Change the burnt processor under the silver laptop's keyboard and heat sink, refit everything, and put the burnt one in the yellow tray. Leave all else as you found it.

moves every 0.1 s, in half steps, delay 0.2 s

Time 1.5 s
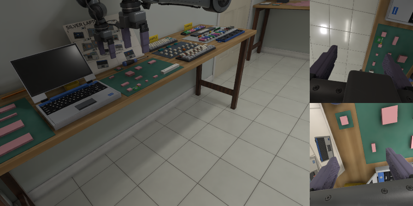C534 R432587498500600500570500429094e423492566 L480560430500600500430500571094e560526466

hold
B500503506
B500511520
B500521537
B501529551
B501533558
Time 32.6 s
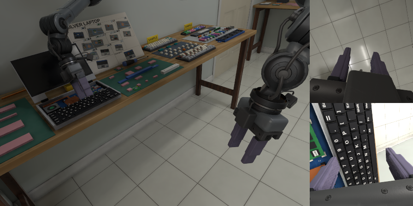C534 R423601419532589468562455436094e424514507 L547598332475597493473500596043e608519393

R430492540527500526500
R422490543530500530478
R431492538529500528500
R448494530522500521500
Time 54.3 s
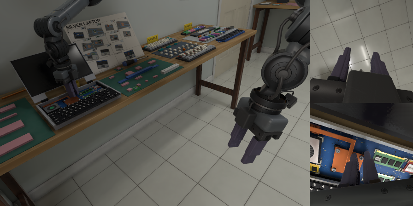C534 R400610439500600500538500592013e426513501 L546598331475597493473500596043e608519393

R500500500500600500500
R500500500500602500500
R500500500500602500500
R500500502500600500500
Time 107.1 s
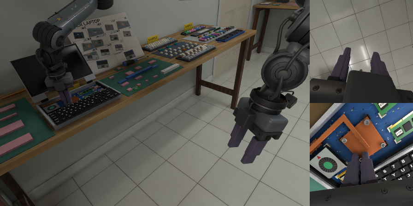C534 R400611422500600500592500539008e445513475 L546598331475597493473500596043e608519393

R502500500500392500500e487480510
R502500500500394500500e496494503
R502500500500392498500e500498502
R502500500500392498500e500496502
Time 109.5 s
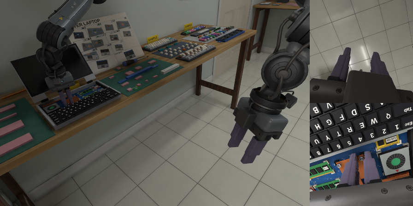C534 R399611422500600500413500450015e441509477 L546598331475597493473500596043e608519393

R500500502500608500500e524520485
R500500502500608500500e513510492
R500500500500608500500e504502497
R498500500500608500500e500500498
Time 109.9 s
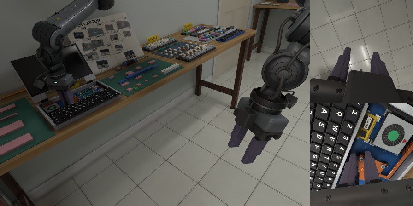C534 R400611422500600500405500530016e447514474 L546598331475597493473500596043e608519393

R500500500500608500500e500500500
R500500500500608500500e500500500
R500500500500608500500e500500500
R504500499500608498500e502500498
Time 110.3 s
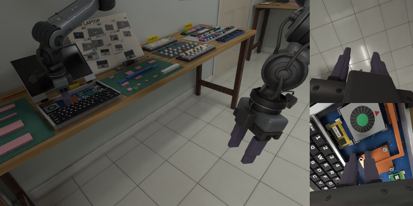C534 R400611422500600500458500591016e447515474 L546598331475597493473500596043e608519393

R504500499500608500500e500498500
R500500500500608500500e496498503
R498500502500608500500e498500502
R498500502500608500500e500500500
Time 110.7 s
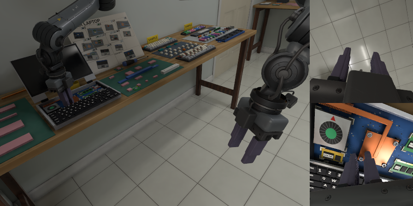C534 R400611422500600500539500592016e447515473 L547598331475597493473500596043e608519393

R502500500500610500500e502500500
R502500500500610500500e502500498
R500500500500608500500e502502498
R500500500500608500500e502502500
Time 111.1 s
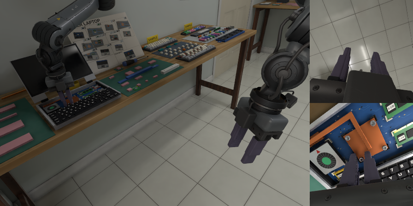C534 R400611422500600500595500532016e447515474 L546598331475597493473500596043e608519393

R500500500500608500500e500500500
R500500500500608500500e500500500
R500500500500608500500e500500500
R500500500500584500500e500500500
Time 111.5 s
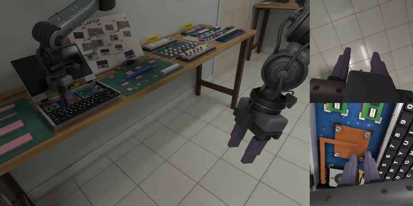C534 R400611422500600500588500452016e448515473 L546598332475597493473500596043e608519393

R500500500500538500500
hold
hold
R500500500500500500485
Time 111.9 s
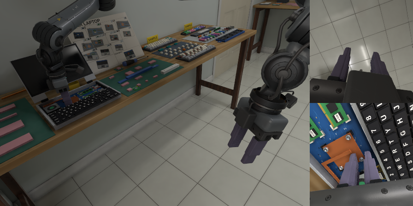C534 R400611422500600500546500411016e448515473 L546598331475597493473500596043e608520393

hold
hold
hold
hold
hold
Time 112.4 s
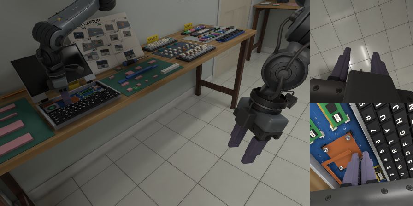C534 R400611422500600500546500411008e448515473 L546598331475597493473500596043e608519393

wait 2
R500500500500454500500e491494507
R500500500500408500500e489492509
R500500500500394500500e496496503
R500500500500392498500e500498500
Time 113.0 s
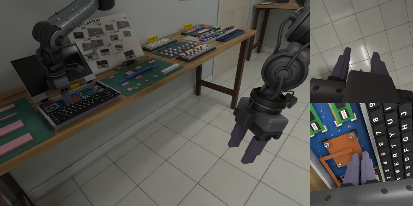C534 R400611422500600500566500425008e447514474 L546598331475597493473500596043e608519393

R500500500500392498500e494494503
R500500500500392500500e483486510
R500500500500392500500
R500500500500392500500
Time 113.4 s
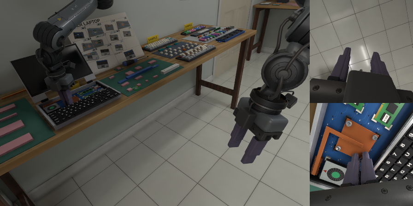C534 R400611422500600500600500498008e446513475 L546598331475597493473500596043e608519393

R500500500500392500500
R500500500500392500500e494490503
R502500500500392500500e498498504
R502500500500392500500e498498504
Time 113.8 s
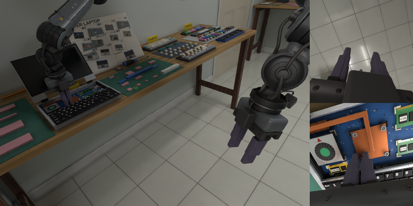C534 R400611422500600500568500573008e442508477 L546598331475597493473500596043e608519393

R502500500500392500500e498498502
R502500500500392498500e502500498
R502500500500392498500e502500500
R502500502500392500500e496500501
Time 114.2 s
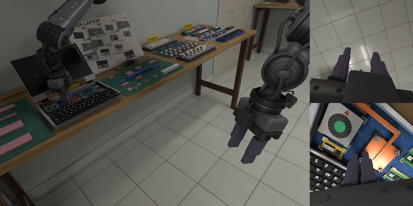C534 R400611422500600500492500600008e441508477 L546598331475597493473500596043e608519393

R502500502500392500500e496498501
R502502502500392500500e498502500
R502502502500392500500
R502502502500392500500e500502498
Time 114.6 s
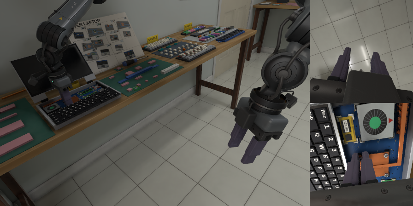C534 R400611422500600500420500561008e441508477 L546598331475597493473500596043e608519393

R502502502502392500500
R500502502502392500500e502502496
R500502502500392498500e500504500
R500502502500392498500e500500500
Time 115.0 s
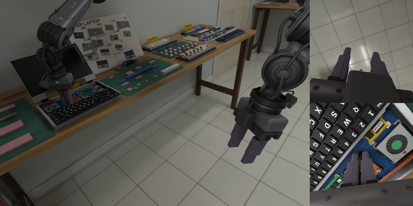C534 R400611422499600500402499482008e441507477 L546598331475597493473500596043e608519393

R500502500500392500500
R500500500500400500500
R500498502500438500500
R500494502500480500500
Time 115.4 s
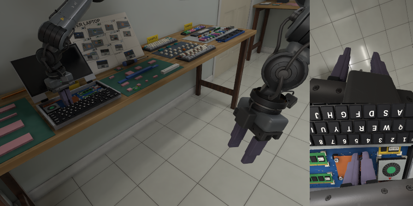C534 R400611422500600500447500415008e441506477 L546598331475597493473500596043e608519393

R500494500
R500498500500500500500
hold
hold
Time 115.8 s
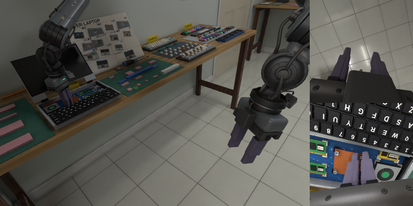C534 R400610422500600500463500407008e440504478 L546598331475597493473500596043e608519393

R500502500
R500506500500500500510
R500506500500500500506
hold
hold
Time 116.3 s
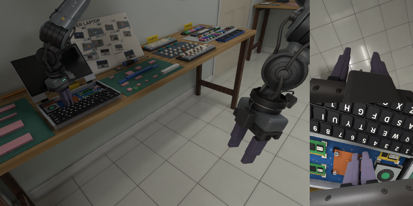C534 R400611422500600500463500407008e440504478 L546598331475597493473500596043e608519393

hold
hold
R500498500500502500500
R500490500500516500500
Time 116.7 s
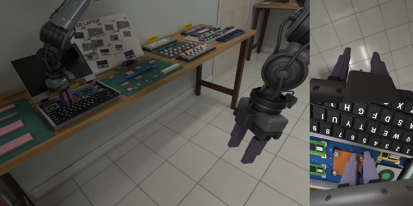C534 R400611422500600500463500407014e440504478 L546598331475597493473500596043e608519393

R498484504500532500500
R484490516500538500500
R468498532500538500500
R463500540500538500500
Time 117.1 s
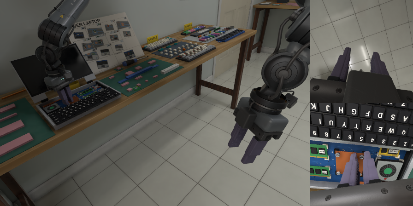C534 R399609423500600500449500414014e439503478 L546598331475597493473500596043e608519393

R465500538500544500500
R479500522500568500500
R493500505500594500500
R500500498500604500500
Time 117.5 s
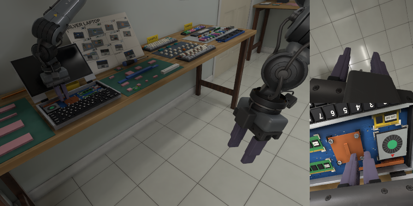C534 R391609431500600500422500437014e435504483 L546598332475597493473500596043e608519393

R502500498500606500500e513528490
R500500500502606500500
R500500502502606500500
R502500500500606500500e511512491
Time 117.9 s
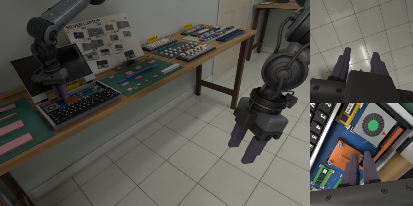C534 R391609431500600500401500512014e437509483 L546598331475597493473500596043e608519393

R500500500500608500500e502502496
R498500500500608500500e502502498
R500500498500606500500e502500500
R502500500500608500500e498500502
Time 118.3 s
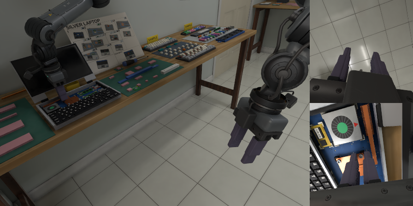C534 R391609431500600500442500581014e440512480 L546598332475597493473500596043e608519393

R500500500500608500500e498498502
R500500502500606500500e500502502
R500500500500606500500e500500500
R500500500500608500500e500502498
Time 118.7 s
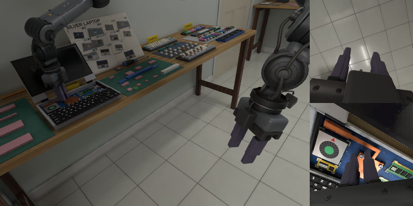C534 R391609431500600500521500598014e440513480 L546598331475597493473500596043e608519393

R500500500500608500500e500502498
R500500500500608500500e500500498
R500500500500606500500e500500498
R500500500500606500500e500500498
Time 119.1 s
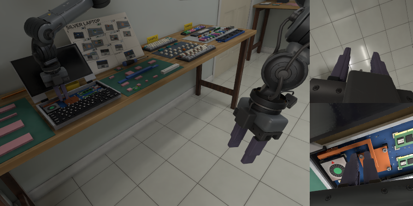C534 R391609431500600500586500550014e440513480 L546598331475597493473500596043e608519393

R500500502500608500500e498500500
R500500500500608500500e498498502
R500500500500606498500e498496502
R500500500500600500500e500500498
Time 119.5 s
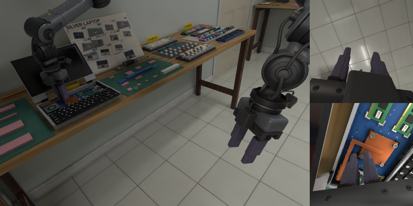C534 R391609431500600500596500471014e440513480 L546598331475597493473500596043e608519393

R500500500500590500500e500500500
R502500500500560500500
R500500500500530500500
R500500500500512500500
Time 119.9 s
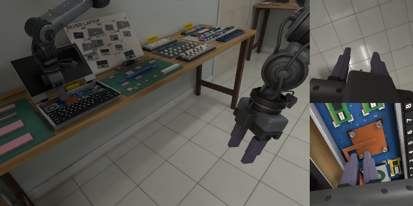C534 R391609431500600500553500415014e440513480 L546598331475597493473500596043e608519393

hold
hold
hold
R500510500
R500516500500500500486
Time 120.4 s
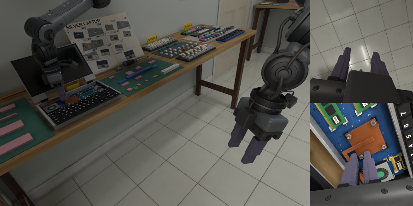C534 R391609431500600500546500411014e441513479 L546598331475597493473500596043e608519393

R500512500
hold
hold
hold
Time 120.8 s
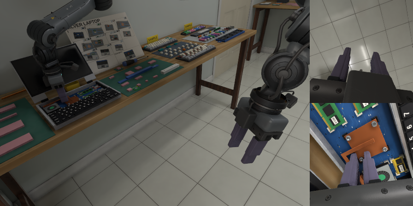C534 R391611431500600500546500411014e443515478 L547598331475597493473500596043e608519393

hold
R500500500500492500500
R500500500500454500500
R500500500500412500500e489492509
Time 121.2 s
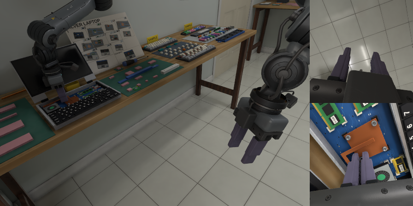C534 R391611431500600500546500411007e443515478 L546598331475597493473500596043e608519393

R500500500500394500500
R500500500500392500500
R500500500500392500500
R500500500500392500500
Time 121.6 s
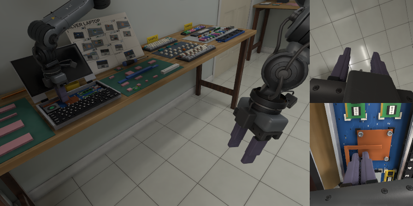C534 R391611431500600500586500449007e440513480 L546598331475597493473500596043e608519393

R500500500500392500500
R500500500500394500500e494490501
R500500500500392500500e498498500
R500500500500392500500e500502498
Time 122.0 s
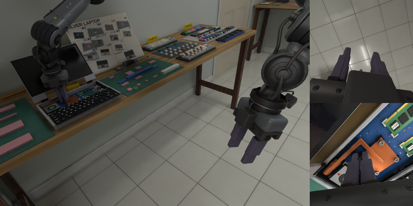C534 R391611431500600500595500530007e437508482 L546598331475597493473500596043e608519393

R500500500500392500500e502502500
R500500500500392500500e500500500
R500500500500392500500e500498500
R500500500500392500500e500498500
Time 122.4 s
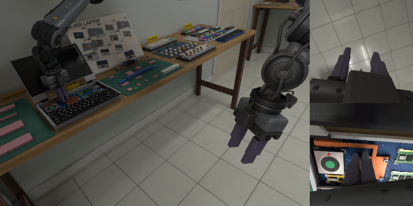C534 R391611431500600500542500591007e437508482 L546598331475597493473500596043e608519393

R500500500500392500500e500498500
R500500500500392500500e502500502
R500500500500392500500e502500502
R500500500500392500500e502500502
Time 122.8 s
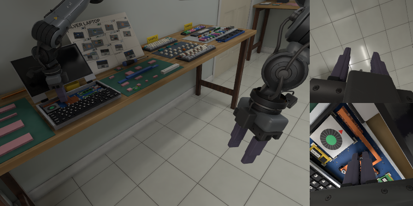C534 R391611431500600500461500592007e437508482 L546598331475597493473500596043e608519393

R500500500500392500500e500498502
R500500502500392500500e498500502
R500500502500392500500e500502502
R500500502500392500500e500502500
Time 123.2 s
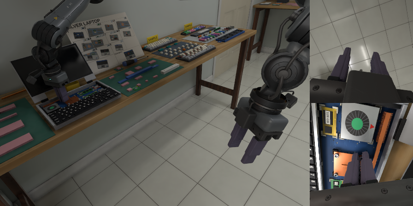C534 R391611431500600500406500533007e437508482 L546598331475597493473500596043e608519393

R500500500500392500500
R500500502500400500510e496496501
R500500502500438500506
hold
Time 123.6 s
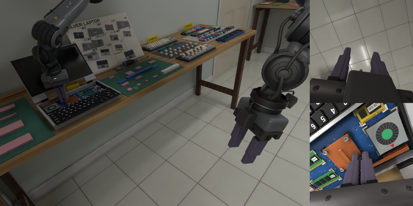C534 R391611431500600500412500452007e436507483 L546598331475597493473500596043e608519393

hold
hold
hold
R500500498500502500500
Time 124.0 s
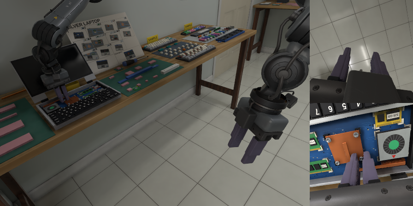C534 R391611431500600500428500430013e436507483 L546598331475597493473500596043e608519393

R500496498500516500500
R502494498500536500500
R500494500500564500500
R500498500500588500500
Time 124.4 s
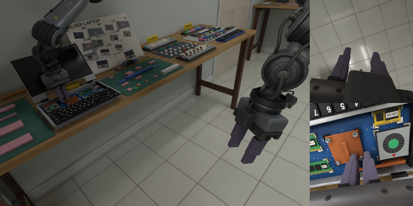C534 R391611431500600500425500434013e436507483 L546598331475597493473500596043e608519393

R500500500500600500500
R500500500500602500500
R500500500500600500500
R500500500500600500500e520518484
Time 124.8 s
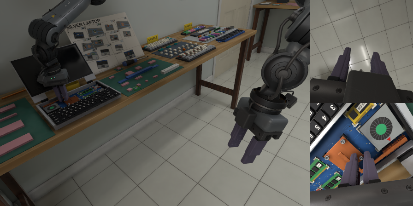C534 R391610431500600500400500490013e438510482 L546598331475597493473500596043e608519393

R500502500500602500500e513510490
R500502500500602500500e504502497
R500500500500600500500e500500500
R500500500500600500500e500500500
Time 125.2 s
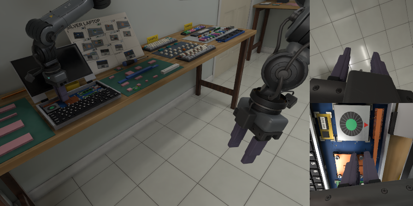C534 R391610431500600500423500564013e441514479 L546598331475597493473500596043e608519393

R500500500500602500500e500500500
R500498500500602500500e500500500
R500500500500602500500e500500500
R500500500500602500500e500500500
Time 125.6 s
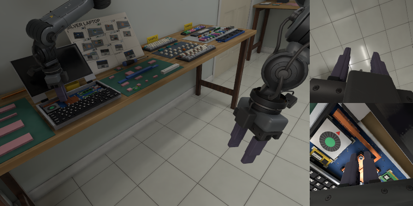C534 R391610431500600500490500599013e441514479 L546598331475597493473500596043e608519393

R500500500500600500500e500500500
R500500500500602500500e500500500
R500500500500602500500e500500500
R500500500500602500500e500500500
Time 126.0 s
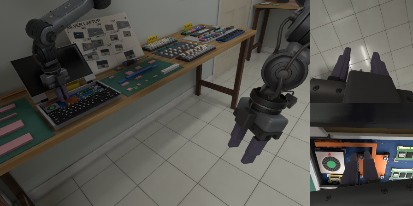C534 R391610431500600500563500578013e441514479 L546598331475597493473500596043e608519393

R500500500500602500500e500500500
R500500500500602500500e500500500
R500500500500602500500e500500498
R500500500500602500500e500498500
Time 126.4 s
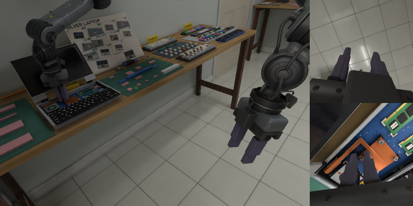C534 R391610431500600500600500510013e441514479 L546598331475597493473500596043e608519393

R500500500500602500500e498498502
R500500500500596500500e498498502
R500504500500574500500
R500506500498548500500
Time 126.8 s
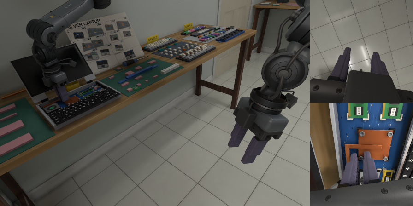C534 R391610431500600500577500437013e441513479 L546598331475597493473500596043e608519393

R502506500498524500500
hold
hold
R500500500500500500487
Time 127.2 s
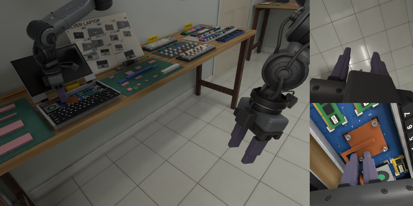C534 R391611431500600500546500411013e443515478 L546598331475597493473500596043e608519393

hold
hold
hold
hold
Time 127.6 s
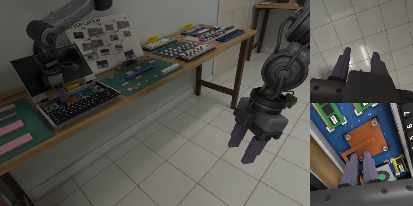C534 R391611431500600500546500411012e443515478 L546598331475597493473500596043e608519393

hold
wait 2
R500500500502454500500
R500500500502406500500e491492507
R500500500500392500500
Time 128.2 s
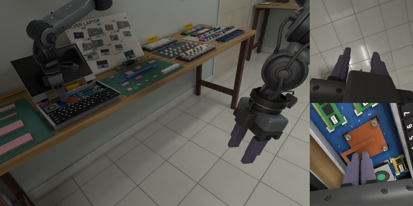C534 R391611431500600500546500411007e443515478 L546598331475597493473500596043e608519393

R500500500500392500500
R500500500500392500500
R500500500500394500500
R500500500500394500500
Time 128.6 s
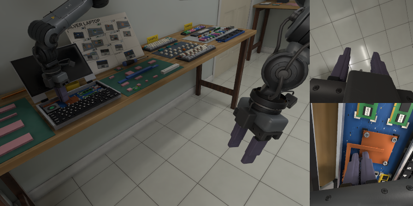C534 R391611431500600500595500469007e439512481 L546598331475597493473500596043e608519393

R500500500500392500500
R500500500500392500500e500498498
R500500500500392500500
R500500500500392500500e500502498
